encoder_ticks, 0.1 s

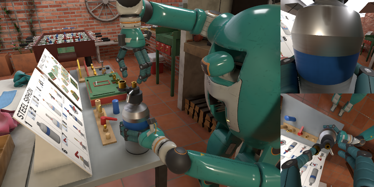R joints 107 35 -66 83 100 -101 -49, 462 -4 290, 1 0 -100, -53 85 -1, 57, tips 0 -38 145, 12 36 147, -12 36 147. L joints 24 20 -22 93 -75 44 -168, 466 -27 96, 31 -95 0, -95 -31 0, 74, tips 0 46 145, 12 -45 146, -12 -45 146. Torso joints 478. Base. Camera 592 561 501, -23 -87 -43, -96 28 -4
3264,2444,1293,2996,3187,903,1486,57,0,-38,145,12,36,147,-12,36,147,2316,2272,1800,3107,1196,2547,132,74,0,46,145,12,-45,146,-12,-45,146,478,0,0,2048

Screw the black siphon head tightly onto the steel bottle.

3260,2440,1304,2994,3178,891,1181,57,0,-38,146,12,36,147,-12,35,147,2317,2272,1800,3108,1196,2546,136,58,0,19,143,12,-20,142,-12,-20,142,478,0,0,2048
